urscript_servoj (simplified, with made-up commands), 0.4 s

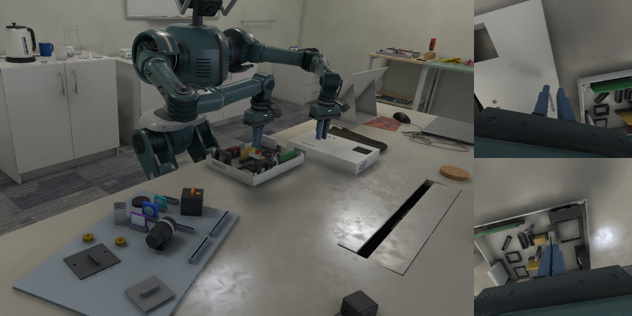R joints 75 25 -80 110 -102 97 85, 382 -47 111, -1 0 -100, -3 -100 0, 2. L joints 85 47 -91 97 85 -86 24, 483 226 104, 1 1 -100, -44 -90 -1, 16. Torso joints 332. Base. Camera 1093 -1048 578, -57 72 -40, 76 64 7
right: servoj([1.3039, 0.4349, -1.4041, 1.9271, -1.7747, 1.7008, 1.4871])
right: rq_move(250)
left: servoj([1.4778, 0.8198, -1.5855, 1.6954, 1.4872, -1.4964, 0.4254])
left: rq_move(218)
set_torso([0.332])
set_base([0.000, 0.000, 0.0000])

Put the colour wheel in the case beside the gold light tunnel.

right: servoj([1.2979, 0.4365, -1.4061, 1.9251, -1.7815, 1.6925, 1.4862])
right: rq_move(246)
set_base([0.000, 0.000, -0.0001])
